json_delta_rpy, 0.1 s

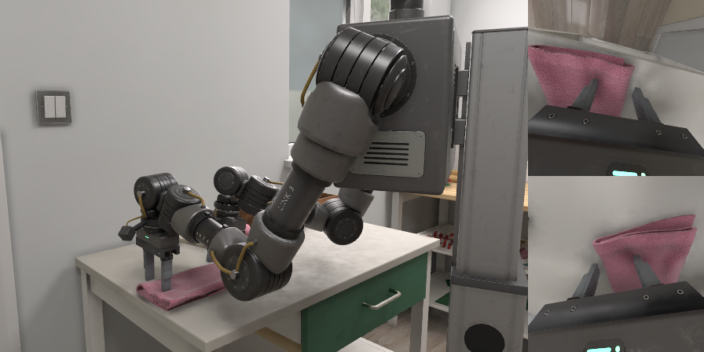R 484 -26 24, 11 14 -98, -93 35 -5, 61. L 547 138 24, 5 -2 -100, 93 -35 5, 61. Base. Camera -83 896 410, 43 -89 -15, -90 -43 0

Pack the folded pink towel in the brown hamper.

{"right": {"position": {"x": 5.3, "y": -2.0, "z": -0.6}, "rotation": {"roll": -0.2, "pitch": 0.6, "yaw": 0.0}}, "left": {"position": {"x": 5.1, "y": -1.8, "z": -0.5}, "rotation": {"roll": 0.3, "pitch": 0.5, "yaw": 0.0}}}
